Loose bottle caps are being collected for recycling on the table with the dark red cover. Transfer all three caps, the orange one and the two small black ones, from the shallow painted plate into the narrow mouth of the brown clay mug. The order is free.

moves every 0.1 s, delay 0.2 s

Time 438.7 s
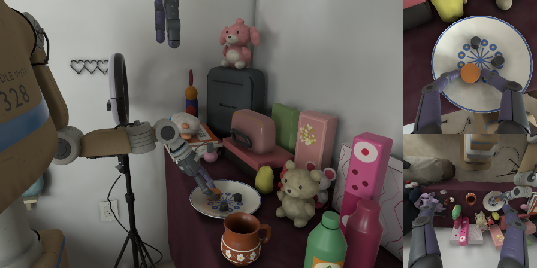C520 R486503375500600500475500597126t500426646i500574647e451439327 L507616449557582502504500400040t500529646i500473647e407573436

Lt500499500i500501500
Lt500496499i500506498
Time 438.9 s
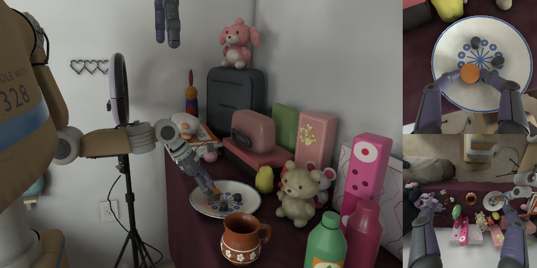C520 R486503375500600500475500597126t500426646i500574647e451439327 L507616449557582502504500400034t500526647i500475647e407573436

Lt500493498i500511497
Lt500491497i500514496
hold
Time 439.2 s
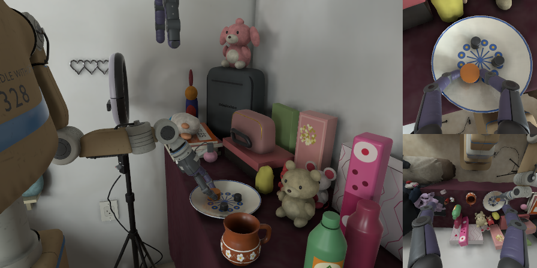C520 R486503375500600500475500597126t500426646i500574647e451439327 L507616449557582502504500400033t500525646i500476646e407573436

Lt500490497i500514496
hold
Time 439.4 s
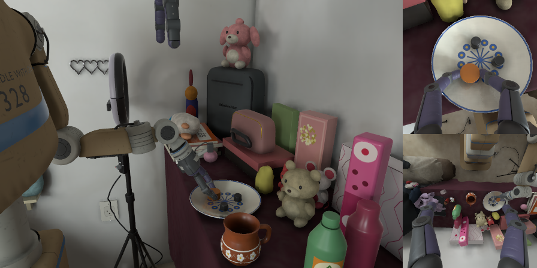C520 R486503375500600500475500597126t500426646i500574647e451439327 L507616449557582502504500400032t500525646i500476646e407573436

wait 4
L499499500
hold
hold
hold
L500498500e501500509
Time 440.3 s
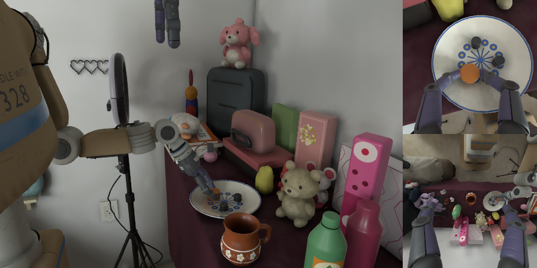C520 R486503375500600500475500597126t500426646i500574647e451439327 L507617449557582502504500400032t500525646i500476646e407573436

Le499501519
Le499501525
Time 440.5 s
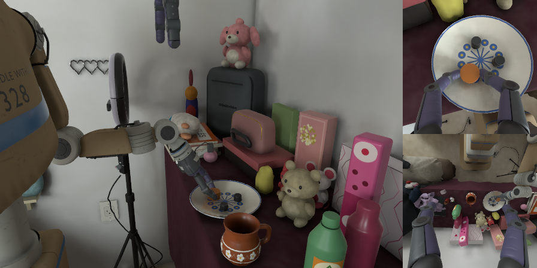C520 R486503374500600500475500597126t500426646i500574647e451439327 L508617449557582502504500400032t500525646i500476646e407573437

Le499501527
Le501499526
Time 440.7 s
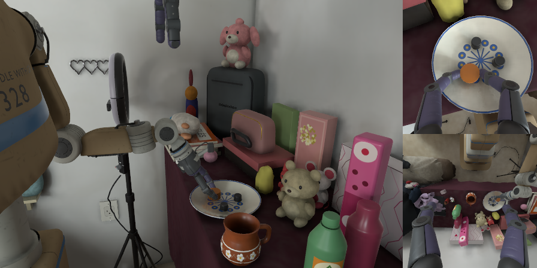C520 R486503375500600500475500597126t500426646i500574647e451439327 L508617449556582502504500400032t500525646i500476646e407574443

L499496499500500500500e502498522
L499490499e503498511
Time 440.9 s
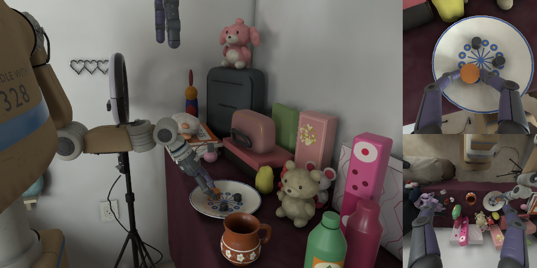C520 R486503375500600500475500597126t500426646i500574647e451440327 L508616450557582503504500400032t500525646i500476646e406574448

L499480498
L499466496
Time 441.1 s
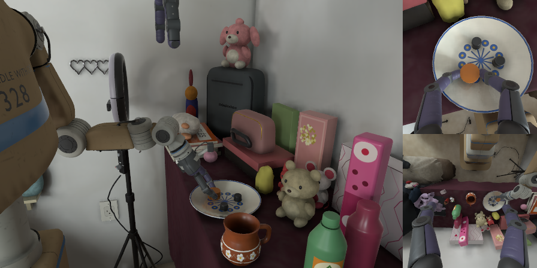C520 R486503375500600500475500597126t500426646i500574647e451440327 L508615450557582503504501400032t500525646i500476646e407573452

L500455492
L502451484
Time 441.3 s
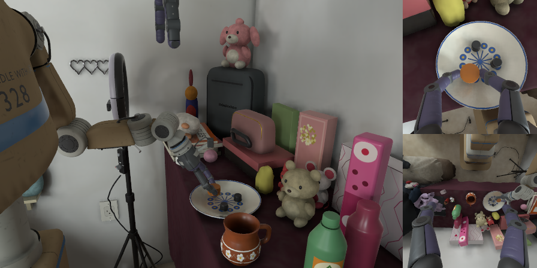C520 R486503375500600500475500597126t500426646i500574647e451440327 L507609449557582502504500400032t500525646i500476646e408573450

L504456473500502499500
L506466462500505497500
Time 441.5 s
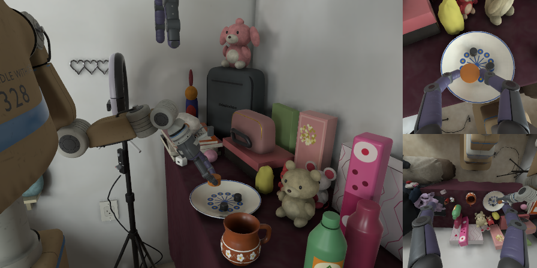C520 R486503375500600500475500597126t500426646i500574647e451439327 L508599446557582502504500400032t500525646i500476646e411572447

L507477455500507496500
L508487451500507496500
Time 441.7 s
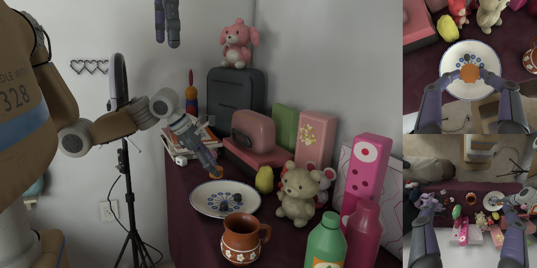C520 R486503375500600500475500597126t500426646i500574647e451440327 L509591439558581501501500400032t500525646i500476646e414571446

L508495449499507496500
L508500448499507496500
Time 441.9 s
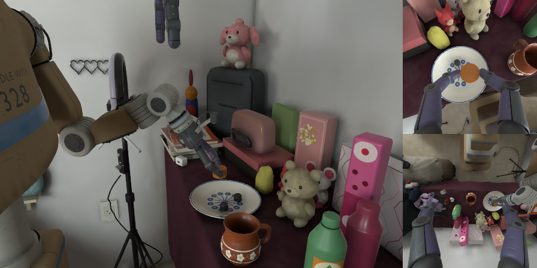C520 R486503375500600500475500597126t500426646i500574647e451440327 L511588428561579498496501400032t500525646i500476646e417570446

L508502447499507496500
L508502448499507496500
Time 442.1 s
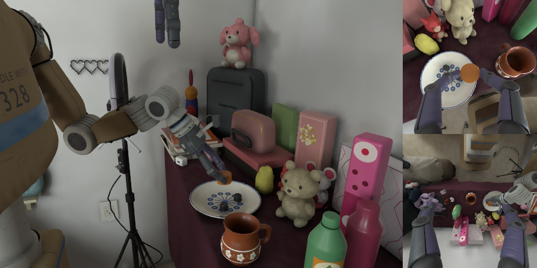C520 R486503375500600500475500597126t500426646i500574647e451440327 L514589417563578495491500400032t500525646i500476646e420569446

L508502450499506496500e518489491
L506501456499505497500e517489490
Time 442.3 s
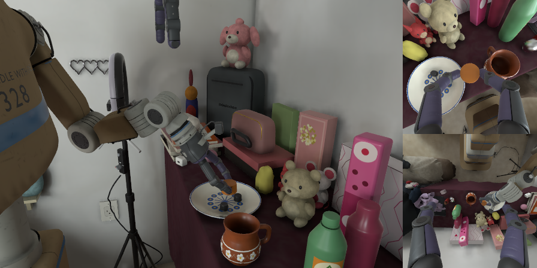C520 R486503375500600500475500597126t500426646i500574647e451439327 L516589406564576492486501401032t500525646i500476646e423567445

L505501464499505497500
L503500475499504498500
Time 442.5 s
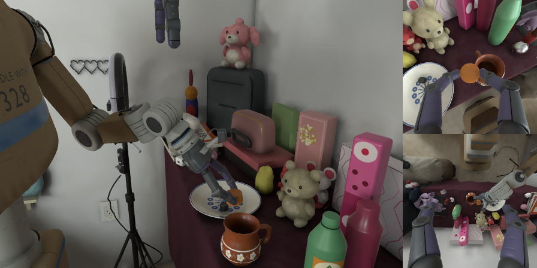C520 R486503374500600500475500597126t500426646i500574647e451439327 L518590397566574489483501401032t500525646i500476646e427564444

L501499486
L499499494
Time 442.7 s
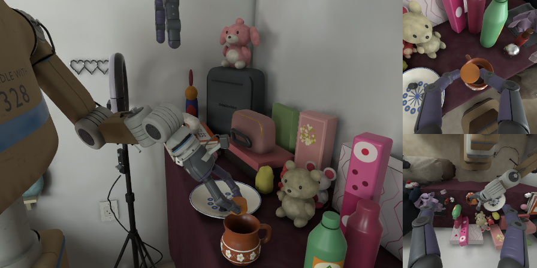C520 R486503374500600500475500597126t500426646i500574647e451439327 L519590391567573487480501402032t500525646i500476646e429563442

hold
hold
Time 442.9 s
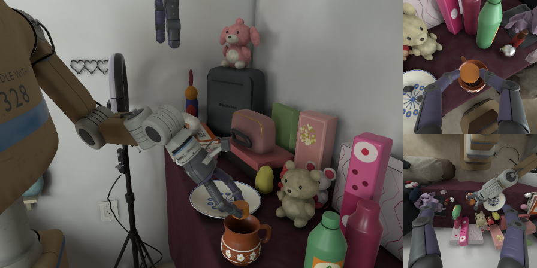C520 R486503374500600500475500597126t500426646i500574647e451439327 L519590390567573487480501402032t500525646i500476646e429562441

hold
L500502498500501500500
L501506496500502500500
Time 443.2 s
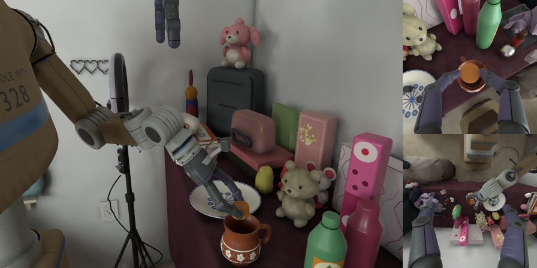C520 R486503374500600500475500597126t500426646i500574647e451439327 L519590390567573486480500402032t500525646i500476646e429563441

L501510496
L501511497
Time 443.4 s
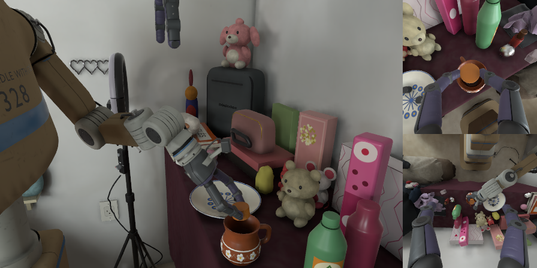C520 R486503374500600500475500597126t500426646i500574647e451439327 L519592389566573486478500402032t500525646i500476646e429563440

L500510499
L499505500t500493498i500511497
